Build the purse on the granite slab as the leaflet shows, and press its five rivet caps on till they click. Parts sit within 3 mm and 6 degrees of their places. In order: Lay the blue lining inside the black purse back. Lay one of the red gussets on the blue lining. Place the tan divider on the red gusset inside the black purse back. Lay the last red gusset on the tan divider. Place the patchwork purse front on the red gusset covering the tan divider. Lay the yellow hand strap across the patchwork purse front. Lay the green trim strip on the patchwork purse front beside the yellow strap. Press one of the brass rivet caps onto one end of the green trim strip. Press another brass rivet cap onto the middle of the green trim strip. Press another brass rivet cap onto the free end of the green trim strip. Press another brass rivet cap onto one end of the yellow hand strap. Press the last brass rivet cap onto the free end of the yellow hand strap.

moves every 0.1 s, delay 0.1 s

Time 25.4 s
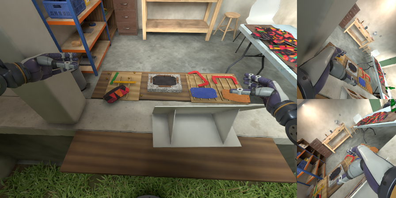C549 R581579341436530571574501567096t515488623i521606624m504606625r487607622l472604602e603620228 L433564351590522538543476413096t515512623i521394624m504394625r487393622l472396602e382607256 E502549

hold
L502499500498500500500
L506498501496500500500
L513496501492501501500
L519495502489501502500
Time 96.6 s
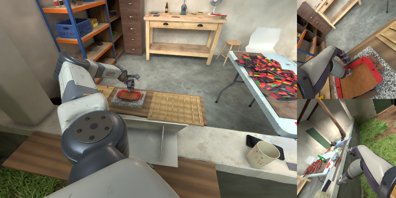C541 R634582213529530591595501469096t515488623i521606624m504606625r487607622l472604602e547623138 L465645444501600499479500402024t516474624i524434626m506434626r490457556l478458551e432555354 E562541

L501499503i500499499r500501503l501502506
L501500503r500503504
L501500503r500503504
Ll500500502
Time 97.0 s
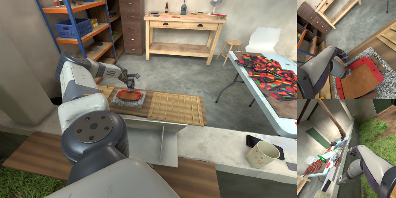C541 R634582213529530591595501469096t515488623i521606624m504606625r487607622l472604602e547623138 L465644445501600499479500402026t515474624i524433625m506434626r490460561l479460556e433555355 E562541

L500501502r500500502
Lr500499501
Lt500497500r500499501
Lt500496499
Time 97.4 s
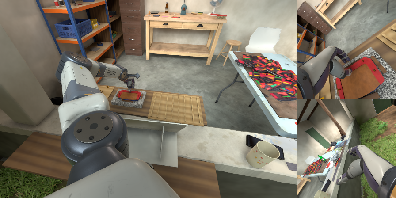C541 R634582213529530591595501469096t515488623i521606624m504606625r487607622l472604602e547623138 L465644446501600499479500402028t515476625i524433625m506434626r490460564l479460558e433555355 E562541

Lt500495499
hold
Lt500494499
hold
hold
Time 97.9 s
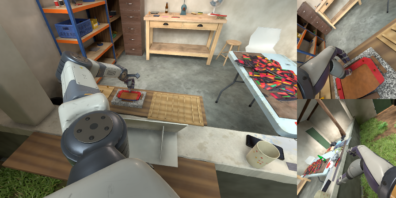C541 R634582213529530591595501469096t515488623i521606624m504606625r487607622l472604602e547623138 L465644445501600499479500402027t515475625i524433625m506434626r490460564l479460558e433555355 E562541

Lt499494499
Lt499494499
L500500500
L500500498t500494499
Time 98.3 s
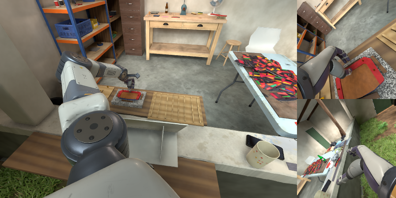C541 R634582213529530591595501469096t515488623i521606624m504606625r487607622l472604602e547623138 L465644445501600499479500402026t515474624i524433625m506434626r490460564l479460558e433555355 E562541

L500497496t500494499
L499493497
L499484498
L500475499t500499500
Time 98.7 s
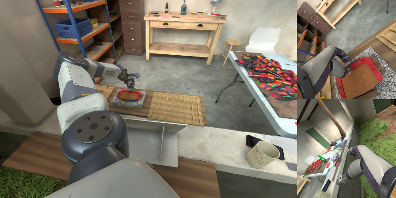C541 R634582213529530591595501469096t515488623i521606624m504606625r487607622l472604602e547623138 L465642444501600500479500402021t515469624i524433625m506434626r490460564l479460558e431555354 E562541

L500472499t500504501r500500501l500501501
L500477500l500500501
L500485500r500500502l500500501
L500493500t500502500l501500501
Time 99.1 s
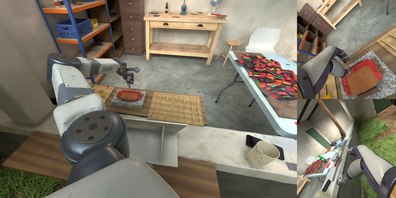C541 R634582213529530591595501469096t515488623i521606624m504606625r487607622l472604602e547623138 L465633444501600500479500402024t515472624i524433625m506434626r490460565l478461558e427554351 E562541

L500497500
hold
L500500500
hold
hold
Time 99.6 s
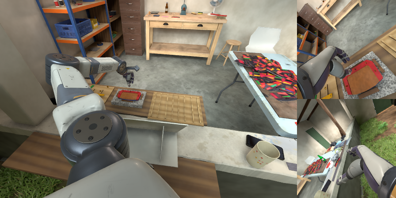C541 R634582213529530591595501469096t515488623i521606624m504606625r487607622l472604602e547623138 L465632444501600499479500402025t515473624i524433625m506434626r490460566l479461559e426554350 E562541

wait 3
Le501494502
hold
Re499499500 Le504489503
hold
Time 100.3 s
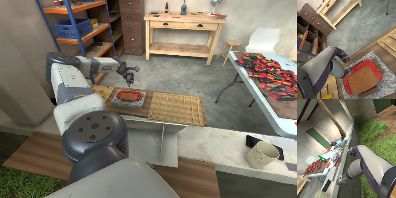C541 R634583213529530591595501469096t515488623i521606624m504606625r487607622l472604602e547623138 L465632444501600499479500402025t515473624i524433625m506434626r490460566l479461559e427554351 E562541

Re502500500 Le504490503
hold
Le505492502
hold
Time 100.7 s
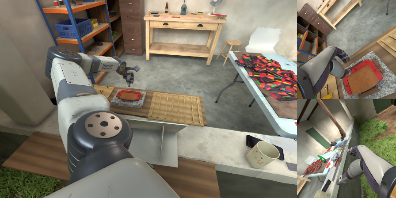C541 R634582213529530591595501469096t515488623i521606624m504606625r487607622l472604602e547623138 L465632444501600499479500402025t515473624i524433625m506434626r490460566l479461559e428550352 E562541

hold
hold
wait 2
B497502499
B490507497
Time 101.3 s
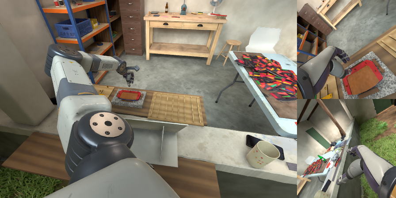C541 R634582213529530591595501469096t515488623i521606624m504606625r487607622l472604602e547623138 L465631444501600499479500402025t515473624i524433625m506434626r490460566l479461559e429548352 E562541

B482514493
B473521489
B465526486
B458532484
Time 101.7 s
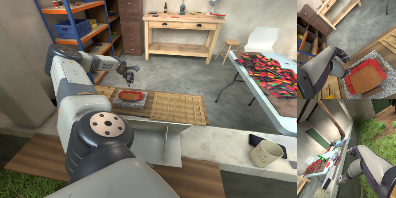C541 R634582213529530591595501469096t515488623i521606624m504606625r487607622l472604602e547623138 L465631444501600499479500402025t515473624i524433625m506434626r490460566l479461559e428548352 E562541

B452536482
B447537481
B443539479
B442539479
